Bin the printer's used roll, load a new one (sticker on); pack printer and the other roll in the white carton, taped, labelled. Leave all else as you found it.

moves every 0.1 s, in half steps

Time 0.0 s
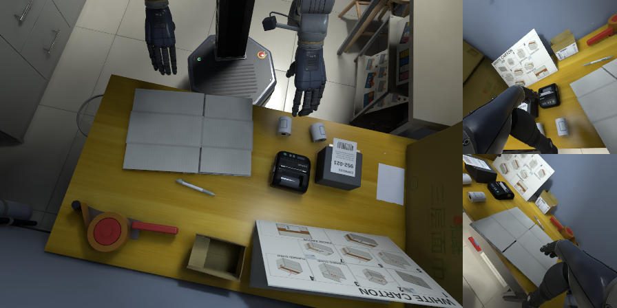C573 R466681383500600500513500401096t515488623i521606624m504606625r487607622l472604602e434683457 L552667346500600500487500599096t515512623i521394624m504394625r487393622l472396602e567674421

R502498502 L502498502
Rt500499499i500502499
Rt500492497i500509496m500505498r500503499
Rt499485492i500517490m500514492r500509495l499505497
Rt500480487i500522484m500517488r500516490l499511492
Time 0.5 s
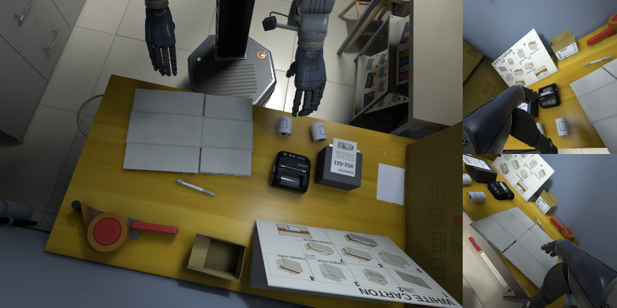C573 R466681383500600500513500401096t515481620i521611622m504611623r487610620l472605602e434683456 L552667346500600500487500599096t515512623i521394624m504394625r487393622l472396602e567673421

Rt501483487i500518487m500515488r500517488l498518484
Rt499490491i500510490m500509492l499514487
Rt500495495i500505495m500508494r500507494
Rt500498497r500506495l499504495
Rl499503496
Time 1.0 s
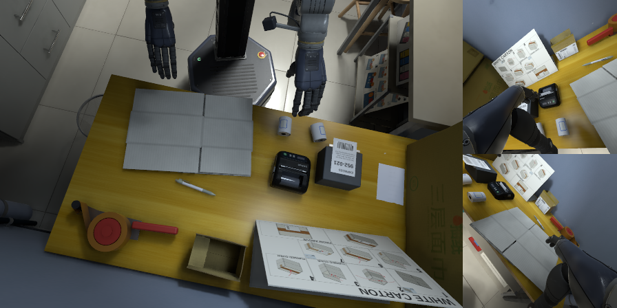C573 R466681383500600500513500401096t515464607i521630608m504629609r487628607l470623586e434683457 L552667346500600500487500599096t515512623i521394624m504394625r487393622l472396602e567673421

B502503498
B507510491
B514521482
B522531474
B528539468
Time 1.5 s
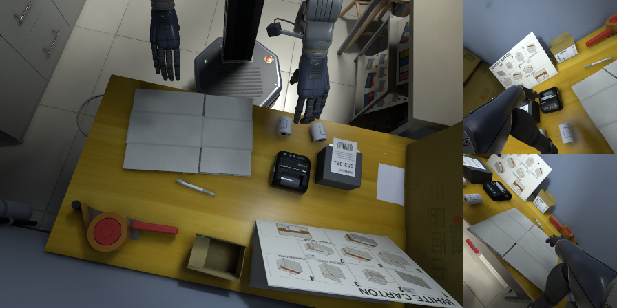C573 R471681381500600500507500400096t515464606i521630607m504630608r487631605l470624585e442683456 L555667339500600500493500600096t515512623i521394624m504394625r487393622l472396602e573673414

L506502500 B532544462
B535548458
B537551456
B538551456
B536548458
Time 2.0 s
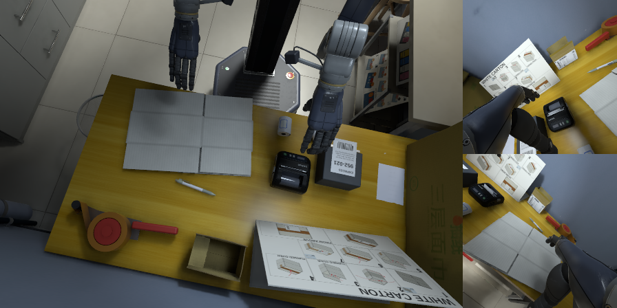C573 R484681373500600500491500400096t515464606i521630607m504630608r487631605l470624585e466683453 L560667319500600500509500600096t515512623i521394624m504394625r487393622l472396602e589674390

B532544461
R498500504 B528538467
B522531474
B515522481
B508512490
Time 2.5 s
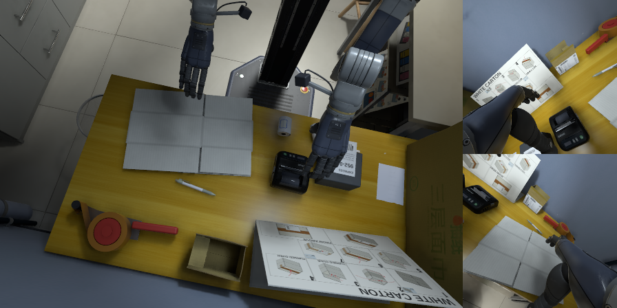C573 R492681367500600501481501402096t515464606i521630607m504630608r487631605l470624585e484683448 L561667305500600500520500598096t515512623i521394624m504394625r487393622l472396602e598674371

hold
hold
hold
hold
hold
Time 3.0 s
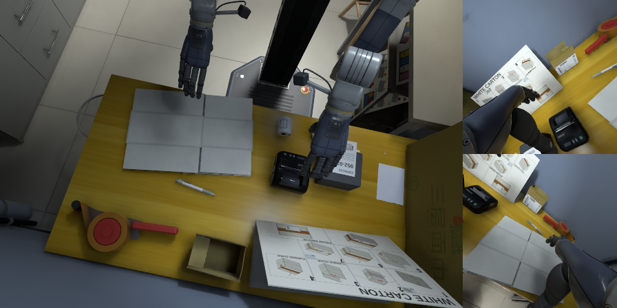C573 R491681368500600500481500402096t515464606i521630607m504630608r487631605l470624585e485683448 L560667306500600500520500598096t515512623i521394624m504394625r487393622l472396602e599674371

hold
hold
hold
R527502478500484500500t500503504i500494505m500495504r500495504l502496505 L538502528500512500500
R551506453500468500500t500504505i500493506m500494505r500494505l502495506 L577504554500524500500
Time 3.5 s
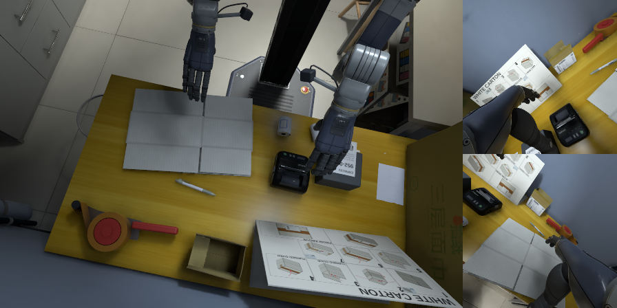C573 R495682364500600501489501401096t515465608i521627610m504628610r487629607l471621588e484683446 L566668309500600500526500597096t515512623i521394624m504394625r487393622l472396602e601675372

R561508445500464500500t500504504i500493505r500494505l502495506 L594506563500528500500
R561506447498464500500t500504503i500494504m500495504r500494504 L592506563500528500500
R559506447498464500500t500504502m500496503r500496503 L588508563502530500500
R555506449498464500500t500504502 L586506561502528500500
R544506462498472500500t500503502e482482459 L567504548500522500500
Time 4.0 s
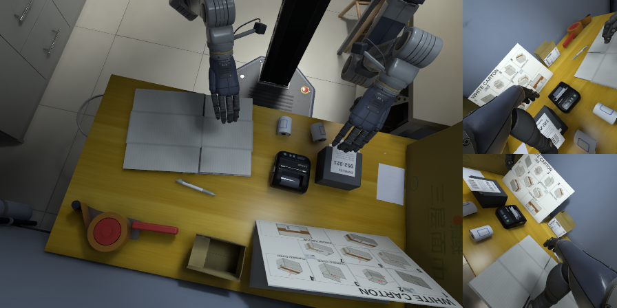C573 R510684349500600501523501403096t515471613i521620615m504621616r487622612l472616593e477678431 L589669326500600499549501587096t515512623i521394624m504394625r487393622l472396602e613685380

R531504474498482500500 L546500532500514500500e554510503
R523502481500486498500t500500501 L535502526502512500500e582504491
R521502481500488498500t500501501i500497502m500498501 L535504526502512500500e580502498
R523502481498488500500t499500500i500501500m500500501 L535504526502510500500e562502505
R535502472498480500500i500501500 L523502519502506500500e538500504
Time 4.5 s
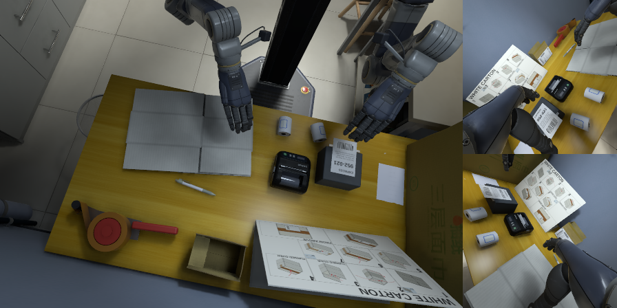C573 R517685343500600500536500407096t515473615i521619616m504621617r487622612l472616593e474675424 L598670332500600500558500581096t515512623i521394624m504394625r487393622l472396602e631687382

R546506457500470500500m500501500 L509500510
R553508447500464500500 L502498502500502500500
R557508445498462500500t501500500
R559506447498464500500
R559506447498464500500
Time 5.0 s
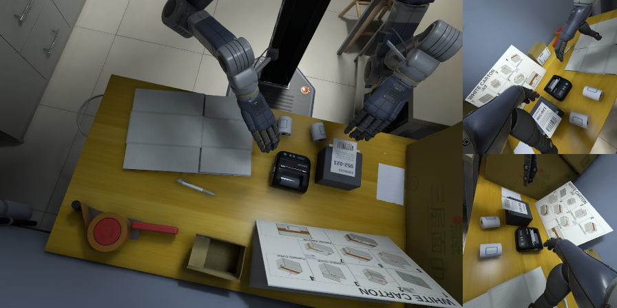C573 R532687328499600501565501424096t515473614i521620615m504621617r487622612l472616593e475669407 L599670333500600500559500581096t515512623i521394624m504394625r487393622l472396602e632687382

R559508447498464498500 L500500502
R557508447498464498500
R557508447498464500500
R557506447500464500500e536462430
R557508447500464500500e544460431
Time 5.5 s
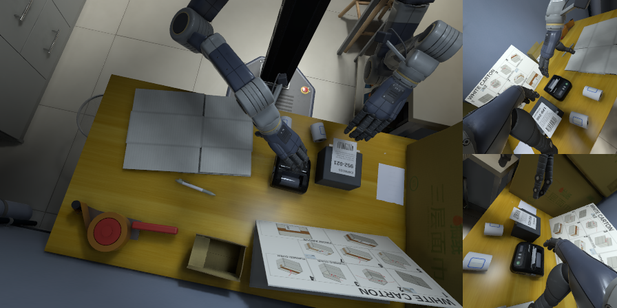C573 R548689313500600501587501452096t515473615i521620615m504621617r487622612l472616593e483660387 L599670333500600500559500581096t515512623i521394624m504394625r487393622l472396602e632687382

R555508447498464500500
R557506447498464498500
R555506449498464498500
R540504466498474500500
R515502487
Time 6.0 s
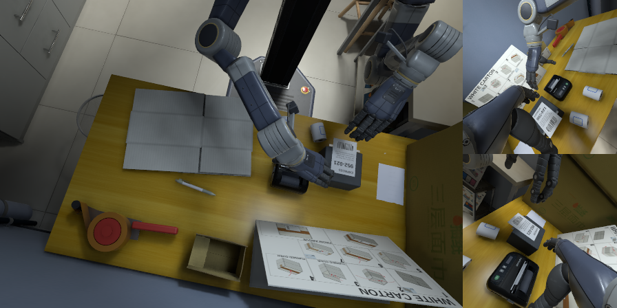C573 R562691301500600500598500479096t515473615i521620615m504621617r487622612l472616593e501650371 L599670332500600500559500581096t515512623i521394624m504394625r487393622l472396602e632687382

hold
hold
hold
hold
hold
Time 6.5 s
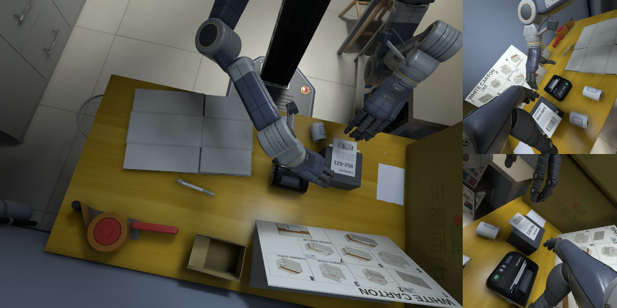C573 R562691301500600500598500479096t515473615i521620615m504621617r487622612l472616593e501650371 L599670333500600500559500581096t515512623i521394624m504394625r487393622l472396602e632687382

R500498504 L500498502
hold
hold
hold
R498536504500502500500
R496570506500506500500
